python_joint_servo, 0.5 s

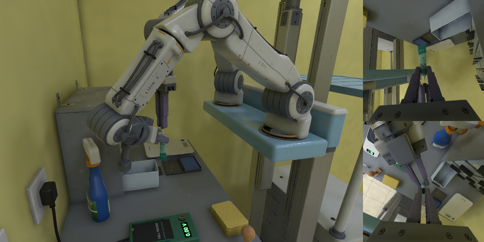R joints -40 26 93 0 61 -169, 622 101 257, 0 0 -100, 48 -88 0, 8. L joints 12 48 92 37 93 -154, 627 108 210, -52 -71 -47, 81 -59 0, 17. Torso joints 731. Camera 719 700 461, -24 -92 -31, -97 25 1
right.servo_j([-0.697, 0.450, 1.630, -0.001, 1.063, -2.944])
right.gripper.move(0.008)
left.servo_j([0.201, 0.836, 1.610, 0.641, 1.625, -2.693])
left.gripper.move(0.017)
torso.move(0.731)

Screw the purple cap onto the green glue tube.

right.servo_j([-0.697, 0.454, 1.635, -0.001, 1.055, -2.944])
right.gripper.move(0.000)
left.gripper.move(0.016)
